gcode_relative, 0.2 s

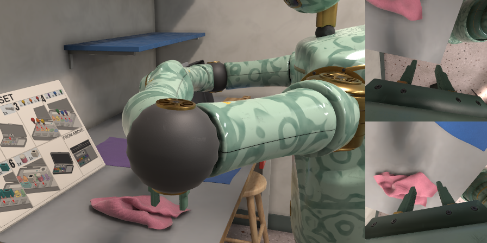R 456 10 105, 6 0 -100, -79 -61 -4, 49. L 369 243 131, 0 0 -100, -100 1 0, 45. Base. Camera 135 863 469, 30 -91 -27, -95 -31 -1

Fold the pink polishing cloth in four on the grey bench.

T1 G91 G1 X-13.8 Y-14.4 Z0.1 A0.1 B0.7 C-8.1 S46.4
